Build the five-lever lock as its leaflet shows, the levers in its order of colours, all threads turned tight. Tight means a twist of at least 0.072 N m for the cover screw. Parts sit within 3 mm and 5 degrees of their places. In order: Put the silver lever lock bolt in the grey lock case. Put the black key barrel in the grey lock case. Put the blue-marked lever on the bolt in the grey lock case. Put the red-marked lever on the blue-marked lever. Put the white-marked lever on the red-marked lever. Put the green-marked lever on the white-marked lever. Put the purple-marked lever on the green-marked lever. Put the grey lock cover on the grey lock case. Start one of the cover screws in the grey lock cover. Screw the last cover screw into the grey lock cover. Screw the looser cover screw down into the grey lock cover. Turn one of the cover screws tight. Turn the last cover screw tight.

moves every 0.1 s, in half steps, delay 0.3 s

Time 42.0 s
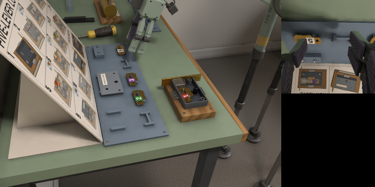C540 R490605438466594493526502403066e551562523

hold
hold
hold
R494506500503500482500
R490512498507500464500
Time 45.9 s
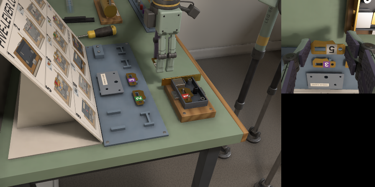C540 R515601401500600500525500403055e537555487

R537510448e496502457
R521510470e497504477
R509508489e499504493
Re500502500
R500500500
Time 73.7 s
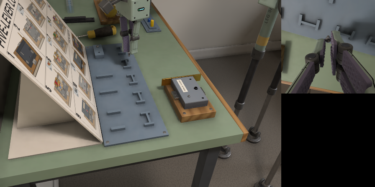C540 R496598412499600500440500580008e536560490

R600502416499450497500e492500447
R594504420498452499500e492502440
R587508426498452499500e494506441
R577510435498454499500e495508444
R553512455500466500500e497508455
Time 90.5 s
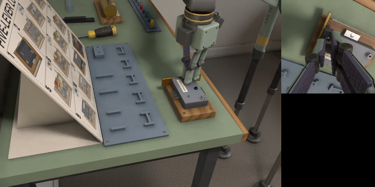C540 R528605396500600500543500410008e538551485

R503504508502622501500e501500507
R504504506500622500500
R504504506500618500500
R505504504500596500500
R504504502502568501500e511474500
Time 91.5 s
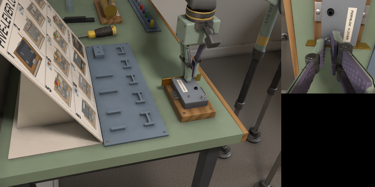C540 R530605398500600500404500472008e541545488

R500504500500500500506
hold
hold
hold
hold
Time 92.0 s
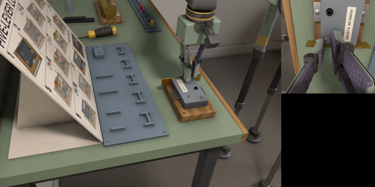C540 R530605398500600500404500472013e541545488

R500496500
R500492500500496500493
R500490500500476500486
R501494498500452500500
R500498496501430498500e489522495
R499500491501412498500
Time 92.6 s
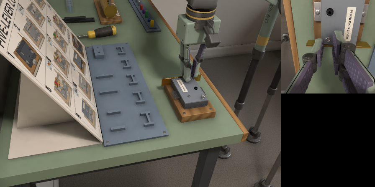C540 R530604398500600500405500469011e540546488

R500500489500396500500e486532488
R503502488500386500500e486532486
R502500490500382500500e488532488
R503500493500380500500e488534493
R503500497500382500500e490532494
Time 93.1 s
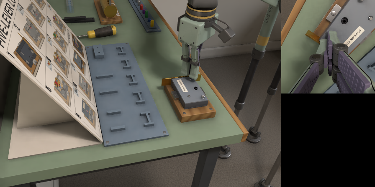C540 R530604396500600500452500412000e537553485

R504500500500378500500
R506500502500380500500e499506502
R505502504500380500500e503492503
R502500505500382500500e501498503
R502500505501382498500e502494505
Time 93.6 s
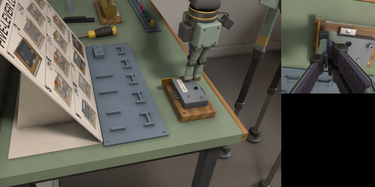C540 R531603395500600500556500417000e535560484

R500500504500382500500e500500500
R500500504500382500500e498506504
R498500504500380500500e501498503
R498500506500380500500e500502504
R498500506500382500500e502496505
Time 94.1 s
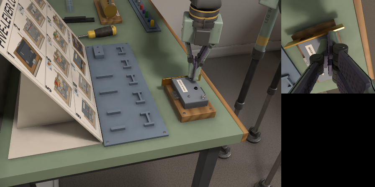C540 R531603396500600500599500511000e535560485

R497502503500382500500e501498503
R495500502500380500500e498508499
R496500500500382500500e501498503
R496500500500380500500e501496498
R496500498500380500500e499502497
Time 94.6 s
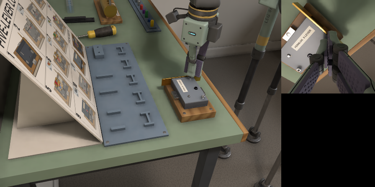C540 R531604398500600500536500593000e535560486

R495500496500380500500e501494498
R494500498500380500500e500500496
R496500498500390500500
R499504497500404500500e493524495
R499510497500438500500
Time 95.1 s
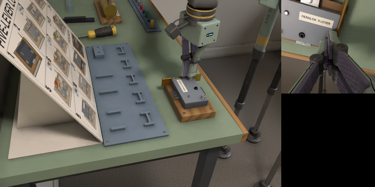C540 R529604397500600500434500575000e535560486

R501512498500476500500
R500512500500514500500
R501516503500546500500e502496505
R501520503500580500500e505486509
R503522503501604498500e505484509
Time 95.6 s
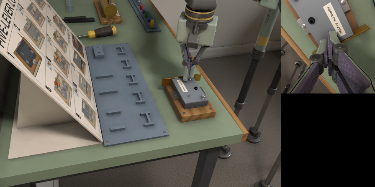C540 R529604397500600500404500528000e534563485

R503524503501614498500e506482507
R504524502503616499500e507480505
R504524502503618499500e507478503
R504524500503618499500e504490502
R504524500501616498500e504492502
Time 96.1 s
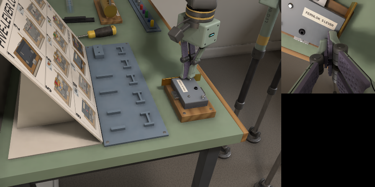C540 R530605398500600499453501588000e536557487

R505524498501618498500e506484502
R503524497501618498500e507476499
R503524497503618499500e502492496
R502524494501618498500e498506495
R502524494501618498500e498506495
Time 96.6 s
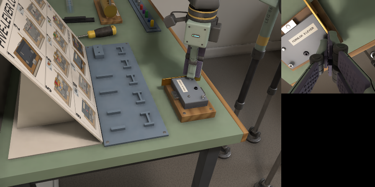C540 R531605397499600499553501585000e538551487

R500524496501616498500e494512493
R500524496502616496500e496504494
R498524495501616498500e495508496
R498524495501616498500e495510496
R495524496499618497500e497508497
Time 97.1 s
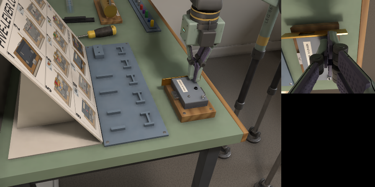C540 R531605396499600500600501496000e538550486

R495524496499618497500e496516500
R494524498501618498500
R494524498501618498500e496510500
R496526500500616500500e496510500
R496526500500620500500e498506504
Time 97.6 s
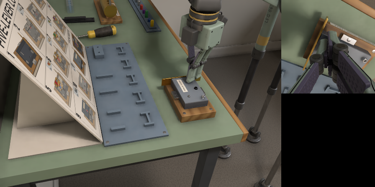C540 R531605395500600500546500411000e538550485

R495526502501616498500e500502504
R495526502501618498500e494518504
R496526505500616500500e495516507
R497526503500614500500e503496508
R498526504500592500500e507486505
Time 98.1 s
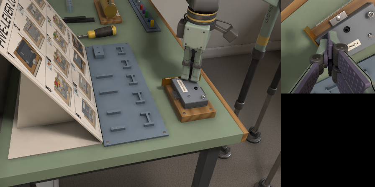C540 R529605395500600500447500415000e538550485

R499526502501564498500e505490504
R499526502501536498500
hold
hold
R500510500502498501500
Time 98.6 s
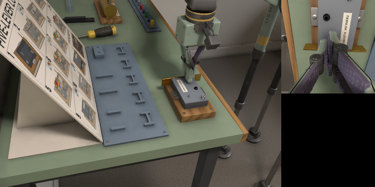C540 R529605396500600500402500478000e539547486

R500496500502488501500
R501494498500458500500
R502494496498426499500
R502500496500404500500e487528495
R502502496500392500500
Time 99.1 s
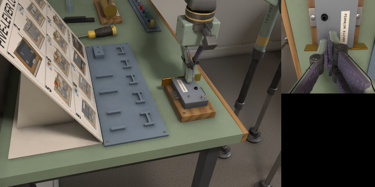C540 R529604396500600500404500473000e539548486

R503500497500384500500e488532493
R505500498500386500500
R505502498500386500500e492528494
R506502500500382500500
R504500502502384501500e493520495
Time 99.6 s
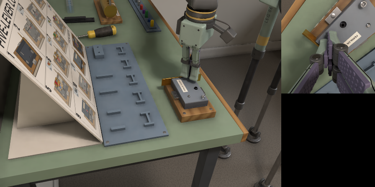C540 R530604395500600500464500407000e536556485

R504500502502382501500e501494498
R506502502500384500500e502494501
R505502504501386498500e499506502
R502500505501382498500e502496505
R500500504500382500500e500500504
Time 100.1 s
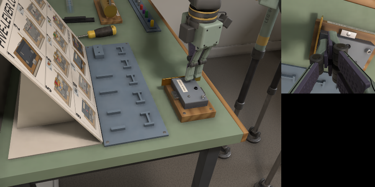C540 R531604395500600500564500423000e535559484

R500500504500384500500e500504506
R500500504500386500500e502496505
R498502506500384500500e500504504
R498500506500384500500e500502504
R497500503500384500500e501496503
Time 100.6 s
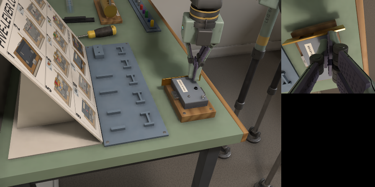C540 R531604396500600500598500518000e535560485

R497500503500382500500e499504502
R496502500501382498500e501498503
R496502500501382498500e501498503
R496500500500384500500e498508499
R496500498500384500500e500498500
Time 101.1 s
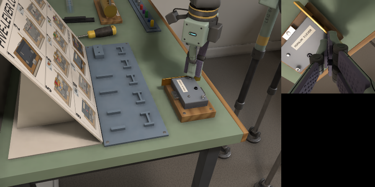C540 R531604398500600500532500595000e535560486

R494500498500384500500e501496498
R494498498500384500500e497508497
R497502497498392499500
R497506497500408500500e493524491
R499510497500440500500
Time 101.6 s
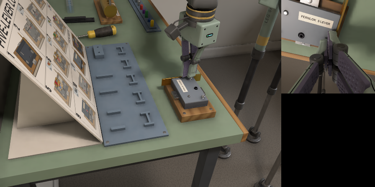C540 R529604397500600500433500575000e535561485

R500512500
R502514501500514500500
R501516503500546500500e502494505
R503520503500578500500e505486509
R503524503503602499500e505484509
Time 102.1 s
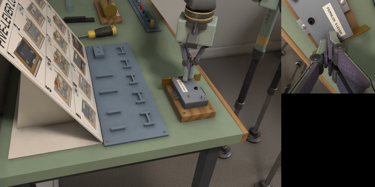C540 R529605397500600500404500529000e534565485

R505524504501614498500e506482507
R506526502501618498500e506482507
R506526500501618498500e507480505
R504526500503618499500e507478503
R505526498503618499500e503492499
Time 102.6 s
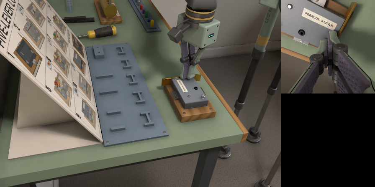C540 R529605398499600499454501589000e536559487

R505526498501618498500e503492499
R504526495501616498500e504484500
R504526495501618498500e507478499
R502526494501618498500e499502497
R500526494502618496500
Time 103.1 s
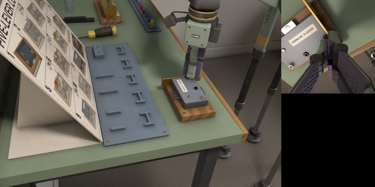C540 R531605398499600499555501584000e538552487

R500526494502618496500
R499526493501616498500e495510496
R498526495500618500500
R496526494501618498500e493518497
R495526496501616498500e494512498
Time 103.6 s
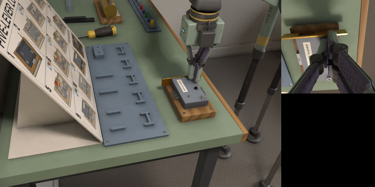C540 R531605396499600500600501495000e538550486

R495526496499618497500e498506499
R494526498500620500500e496512500
R494526500501616498500
R494526500501616498500e493518501
R493526501500616500500e497512503
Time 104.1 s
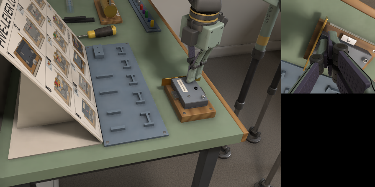C540 R531605395499600500545500411000e538550485

R495526502500618500500e500502504
R494526504501620498500e503496508
R496526505501620498500e501498507
R496526505500614500500e497512507
R498526506500590500500
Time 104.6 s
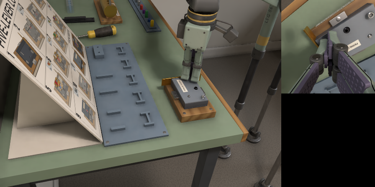C540 R529605395499600500446500416000e538549485

R498526504501564498500
R499526502501534498500
R499526502501514498500
hold
hold
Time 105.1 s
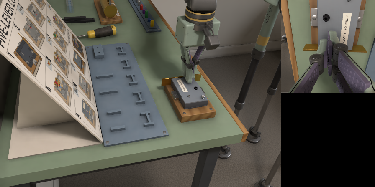C540 R529605396500600500402500479000e539549486

R500510500502498501500
R500498500502488501500
R501496498500458500500
R501496498500426500500e491520496
R503498497500402500500
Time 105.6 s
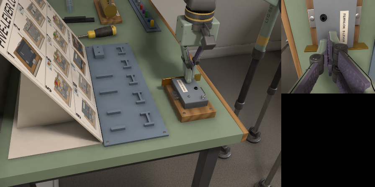C540 R529605396500600500402500480000e539549486

R503500497500390500500e488530493
R504502495500384500500
R503502497500382500500e490530494
R504502500501384498500
R504500500500382500500e493528497
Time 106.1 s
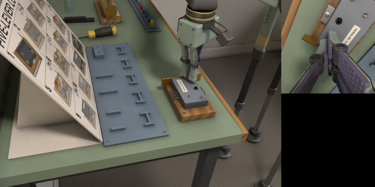C540 R529604395500600500445500417000e536556485

R506500500500382500500e500502500
R506500502500382500500e502494501
R505500504500384500500e499504502
R503502503500384500500e501498503
R503502503500382500500e501498503
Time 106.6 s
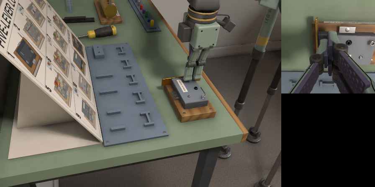C540 R531604395500600500547500411000e535560484

R502500505500384500500e499506502
R500500504500384500500e502496505
R498502506500382500500e502496505
R498500506500386500500e498508504
R498500504500384500500e502494505
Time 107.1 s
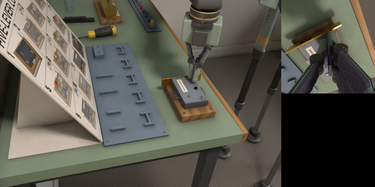C540 R532604396500600500600500498000e535560485

R497502503500382500500e501498503
R497500503500384500500e499506502
R495500502500384500500e501498503
R496500500500384500500e500500500
R496500500500384500500e499502497
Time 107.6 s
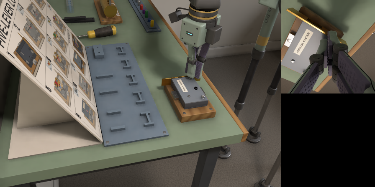C540 R531604397500600500551500586000e535561486

R494502498500384500500e501496498
R494500498500384500500e499502497
R497500497500384500500
R497502497500394500500e492526492
R497504497500408500500
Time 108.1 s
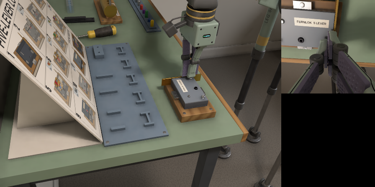C540 R529604397500600500450500586000e535560486

R498508499500442500500
R500514500
R502514501500514500500e501498503
R502518501500546500500e503490503
R503522503501580498500e503492508
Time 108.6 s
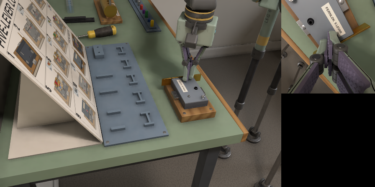C540 R529605397500600500404500527000e534566484

R503524503501604498500e504488506
R505526504503614499500e505484509
R506526502503618499500e506482507
R506526500501616498500e507482505
R504526500501616498500e507480505
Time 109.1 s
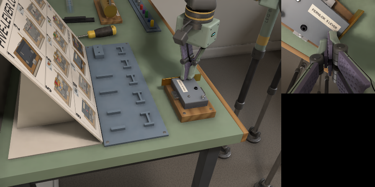C540 R529605397500600499437500577000e535561486

R505526498501618498500
R505526498503620499500
R504526495501620498500
R504526495501616498500
R502526494501616498500e508478497
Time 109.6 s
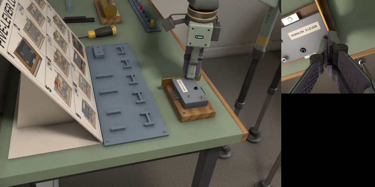C540 R531605398499600499535501594000e537554487

R500526494501616498500e500498496
R500526494501616498500
R498526495499616497500e494514498
R498526495501616498500e494514498
R496528494501618498500e495510496
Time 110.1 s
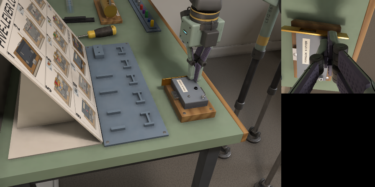C540 R531605397499600500599501516000e538550486

R495528496501620498500e494514498
R495528496501620498500
R494528498501618498500e496512500
R494528500500618500500e495514502
R494528500500620500500e500504506
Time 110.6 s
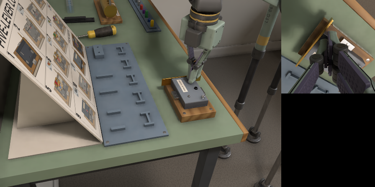C540 R531605395499600500564500423000e538550485

R493528501501618498500e497512503
R495528502501618498500e498510506
R494528504501618498500e500504506
R496528505500618500500e503496508
R498528506501612498500e506490507
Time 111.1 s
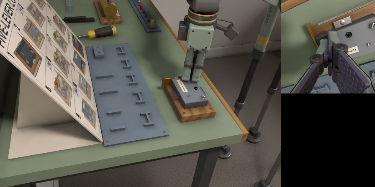C540 R530605395500600500466500406000e538550485

R498528506501592498500
R498528504501564498500
R499528502503536499500
hold
hold
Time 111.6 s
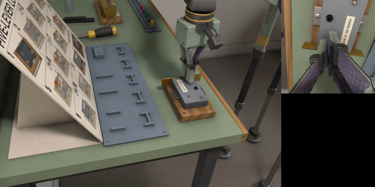C540 R529605396500600499404499471000e540546486

R500510500
R500496500501498498500
R500490500500478500500
R503488499500456500500e497506503
R502494494500434500500e493514497
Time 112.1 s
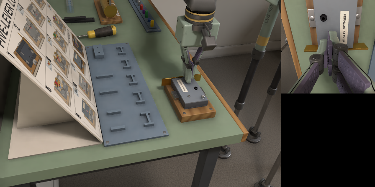C540 R529605396500600500402500480000e540546485

R503498488500416500500
R506502481500402500500e484530480
R512502472500392500500e485528474
R514502467500386500500e484532465
R515500465500386500500e486530462
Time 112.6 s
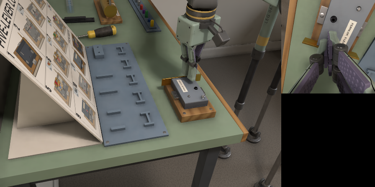C540 R529603394500600500427500432000e538551483

R513500464500386500500e489524463
R515500465500384500500e490524461
R514502467500386500500e492526462
R514502467500386500500e494524463
R512502472500388500500e499504471
